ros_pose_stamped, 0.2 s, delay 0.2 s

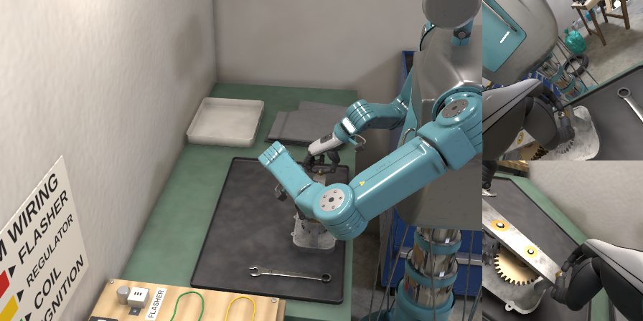R 341 -105 107, 0 1 -100, 100 1 0, 5, tips 18 33 106, 18 61 108, 6 44 63. L 339 106 105, 1 -1 -100, 96 28 0, 5, tips 18 -32 106, 18 -60 107, 7 -45 63. Base. Camera 291 1300 1089, 17 -82 -56, -98 -18 -3
right_pose: {position: {x: 0.3410, y: -0.1053, z: 0.1070}, orientation: {x: -0.705, y: -0.709, z: -0.002, w: 0.003}}
right_gripper: {position: 0.0047}
right_thumb: {thumb_x: 0.0177, thumb_y: 0.0326, thumb_z: 0.1058}
right_index: {index_x: 0.0180, index_y: 0.0606, index_z: 0.1081}
right_middle: {middle_x: 0.0065, middle_y: 0.0441, middle_z: 0.0632}
left_pose: {position: {x: 0.3388, y: 0.1057, z: 0.1046}, orientation: {x: 0.601, y: 0.799, z: -0.002, w: 0.006}}
left_gripper: {position: 0.0052}
left_thumb: {thumb_x: 0.0179, thumb_y: -0.0323, thumb_z: 0.1064}
left_index: {index_x: 0.0181, index_y: -0.0604, index_z: 0.1072}
left_middle: {middle_x: 0.0067, middle_y: -0.0447, middle_z: 0.0628}
base: {forward: 0.0000, left: 0.0000, turn_left: 0.000}

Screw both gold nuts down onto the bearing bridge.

right_pose: {position: {x: 0.3417, y: -0.1055, z: 0.1061}, orientation: {x: -0.777, y: -0.630, z: -0.001, w: -0.001}}
right_gripper: {position: 0.0000}
right_thumb: {thumb_x: 0.0176, thumb_y: 0.0376, thumb_z: 0.1039}
right_index: {index_x: 0.0190, index_y: 0.0546, index_z: 0.1041}
right_middle: {middle_x: 0.0065, middle_y: 0.0442, middle_z: 0.0628}
left_pose: {position: {x: 0.3376, y: 0.1056, z: 0.1057}, orientation: {x: 0.681, y: 0.732, z: -0.006, w: 0.002}}
left_gripper: {position: 0.0000}
left_thumb: {thumb_x: 0.0182, thumb_y: -0.0400, thumb_z: 0.1028}
left_index: {index_x: 0.0193, index_y: -0.0538, index_z: 0.1040}
left_middle: {middle_x: 0.0067, middle_y: -0.0448, middle_z: 0.0624}
base: {forward: 0.0001, left: 0.0000, turn_left: 0.000}
